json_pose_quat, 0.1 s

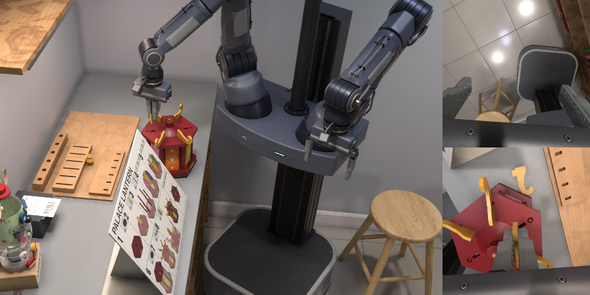R 370 -309 225, 1 0 -100, 27 -96 0, 5. L 344 284 310, 0 0 -100, 0 -100 0, 110. Base. Camera 1508 696 1292, -66 -43 -62, -58 82 5
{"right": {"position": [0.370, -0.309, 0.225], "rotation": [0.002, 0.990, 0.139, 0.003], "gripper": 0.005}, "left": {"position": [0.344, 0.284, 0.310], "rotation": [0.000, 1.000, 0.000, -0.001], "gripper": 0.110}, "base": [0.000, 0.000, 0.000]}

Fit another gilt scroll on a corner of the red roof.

{"right": {"position": [0.354, -0.301, 0.231], "rotation": [-0.002, 0.998, 0.056, 0.000], "gripper": 0.000}, "left": {"position": [0.344, 0.285, 0.310]}}
